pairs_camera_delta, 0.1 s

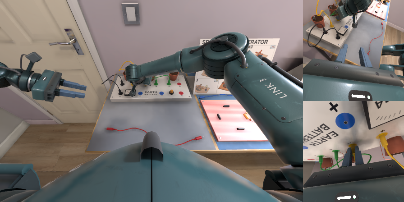R -39 -116 621, 17 -2 98, -97 -19 16, 10. L -279 -38 406, 80 18 57, 29 73 -63, 36. Base. Head 0 49. Camera 440, 0 -66 -75

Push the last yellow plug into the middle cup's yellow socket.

R: grip=+14 | L: position x=+0 y=+0 z=+0 | base forward=+0 left=+0 turn_left=+0.0
